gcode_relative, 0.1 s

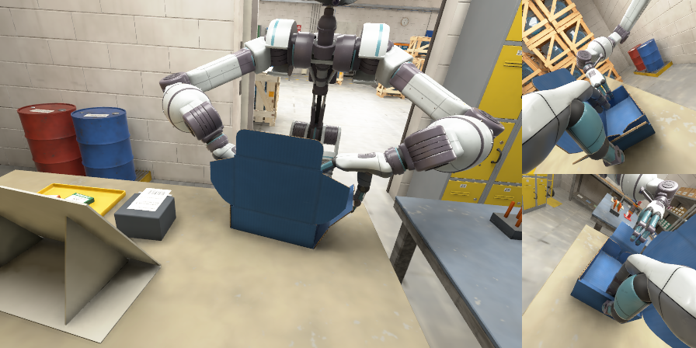R 708 -130 68, 0 1 -100, 3 100 1, 4, tips 20 42 152, 26 66 153, 7 66 153. L 717 126 131, -1 -32 -95, 4 95 -32, 95, tips 21 0 153, 30 -115 155, 6 -116 154. Base. Camera 1394 99 498, -87 -23 -44, -28 96 6

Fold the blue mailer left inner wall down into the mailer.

T1 G91 G1 X0.0 Y0.0 Z0.0 A0.0 B0.0 C0.0 S0.0
T2 G91 G1 X-0.5 Y-12.4 Z4.2 A1.5 B0.1 C0.0 S94.3
